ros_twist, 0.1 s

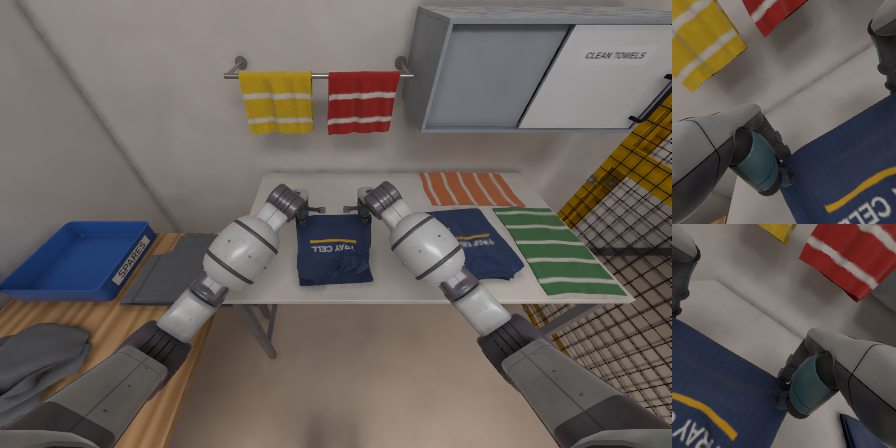R 773 -104 134, 17 0 -99, 98 3 17, 9, tips 21 34 154, 30 63 155, 3 63 156. L 765 123 133, 17 1 -99, -98 -4 -17, 7, tips 20 -33 153, 30 -59 154, 4 -62 155. Base. Head 0 46. Camera 116 0 764, 69 0 -72, 0 -100 0

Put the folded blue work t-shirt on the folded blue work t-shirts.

right_twist: {linear: {x: 0.000, y: 0.000, z: 0.000}, angular: {x: 0.00, y: 0.00, z: 0.00}}
right_gripper: {position: 0.000}
right_thumb: {thumb_x: 0.000, thumb_y: 0.000, thumb_z: 0.000}
right_index: {index_x: 0.000, index_y: 0.000, index_z: 0.000}
right_middle: {middle_x: 0.000, middle_y: 0.000, middle_z: 0.000}
left_twist: {linear: {x: 0.000, y: 0.002, z: 0.005}, angular: {x: 0.00, y: 0.00, z: 0.00}}
left_gripper: {position: 0.000}
left_thumb: {thumb_x: 0.000, thumb_y: 0.000, thumb_z: 0.000}
left_index: {index_x: 0.000, index_y: 0.000, index_z: 0.000}
left_middle: {middle_x: 0.000, middle_y: 0.000, middle_z: 0.000}
cmd_vel: {linear: {x: 0.000, y: 0.000}, angular: {z: 0.00}}
head: {pan: 0.00, tilt: 0.00}
